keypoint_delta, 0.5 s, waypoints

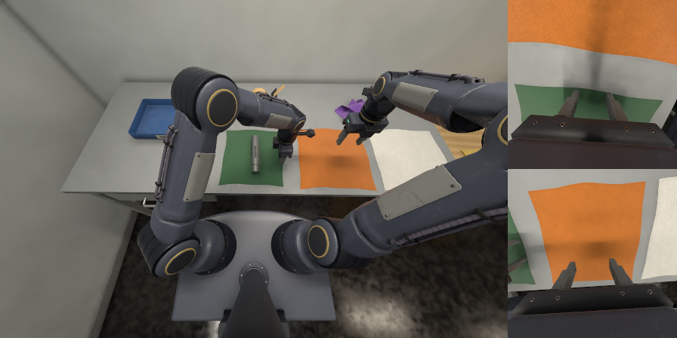R 349 507 371, 0 100 0, 100 0 0, 62. L 117 626 381, 0 100 0, -1 0 -100, 50. Base. Head 0 63. Camera 1489, 0 89 45, 100 0 0

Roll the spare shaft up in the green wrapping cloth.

R500500500 L500502500500499509500500492 B500500500
